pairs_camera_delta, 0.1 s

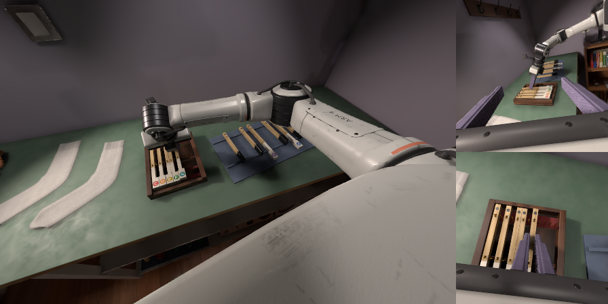R -206 -20 592, -18 20 96, 93 -28 24, 11. L -458 90 236, 71 -45 54, 68 64 -36, 128. Base. Head -27 50. Camera 499, 0 -64 -77

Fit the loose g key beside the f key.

R: position x=+0 y=+4 z=+5 rotation rx=+0.0 ry=-0.1 rz=+0.0 grip=-11 | L: position x=+0 y=+0 z=+0 | base forward=+0 left=+0 turn_left=+0.0 | head pan=+0.1 tilt=+0.0
